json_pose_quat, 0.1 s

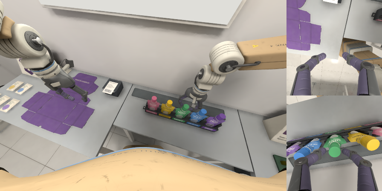R 348 -245 167, 0 0 -100, 52 85 0, 40, tips 0 -29 146, 0 28 147. L 311 280 302, 0 0 -100, -11 -99 0, 40, tips 0 28 146, 0 -29 147. Base. Head 0 55. Camera 89 0 645, 57 0 -82, 0 -100 0
{"right": {"position": [0.348, -0.245, 0.167], "rotation": [0.000, 0.272, 0.962, -0.001], "gripper": 0.040, "thumb": [0.000, -0.029, 0.146], "index": [0.000, 0.028, 0.147]}, "left": {"position": [0.311, 0.280, 0.302], "rotation": [0.001, 0.999, -0.054, 0.002], "gripper": 0.040, "thumb": [0.000, 0.028, 0.146], "index": [0.000, -0.029, 0.147]}, "base": [0.000, 0.000, 0.000], "head": [0.001, 0.959]}

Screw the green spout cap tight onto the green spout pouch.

{"right": {"position": [0.349, -0.245, 0.168], "rotation": [0.000, 0.031, 1.000, -0.001], "gripper": 0.039, "thumb": [0.000, -0.028, 0.146], "index": [0.000, 0.028, 0.146]}, "left": {"position": [0.311, 0.279, 0.302], "index": [0.000, -0.028, 0.147]}, "head": [0.002, 0.959]}
